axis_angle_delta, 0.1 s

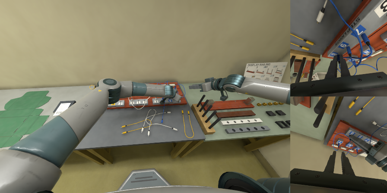R 652 -400 208, 70 26 -67, -33 94 2, 21. L 672 -316 77, 44 -53 -73, 77 64 0, 11. Base. Camera 136 -11 681, 68 -5 -73, -8 -100 0

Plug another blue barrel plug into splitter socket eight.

right position: 0.0 0.0 0.1; rotation: -0.78 -0.63 0.04 0.1
left position: 0.0 0.0 0.2; rotation: 0.22 -0.97 -0.04 0.2; gripper: 0.0
base: 0.0 0.0 0.0
